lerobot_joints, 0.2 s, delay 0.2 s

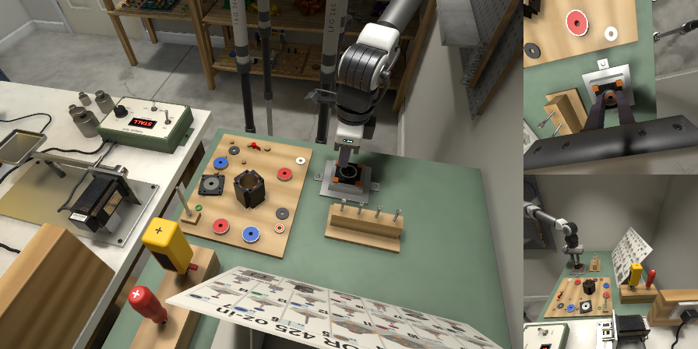R joints -89 105 103 112 80 73 70, 615 263 83, -1 0 -100, -100 -1 1, 21. Torso joints 638. Base. Camera 1103 255 612, -58 -23 -78, -29 96 -7
{"j1.pos": -89.2, "j2.pos": 105.4, "j3.pos": 102.5, "j4.pos": 112.4, "j5.pos": 79.8, "j6.pos": 73.3, "j7.pos": 69.6, "grip.pos": 19, "t1.pos": 637.7, "forward.pos": 0.0, "left.pos": 0.0, "turn_left.pos": 0.0}

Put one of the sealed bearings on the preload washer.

{"j1.pos": -88.7, "j2.pos": 104.1, "j3.pos": 104.1, "j4.pos": 109.6, "j5.pos": 81.1, "j6.pos": 72.7, "j7.pos": 71.8, "grip.pos": 16, "t1.pos": 637.8, "forward.pos": -0.1, "left.pos": 0.1, "turn_left.pos": 0.0}
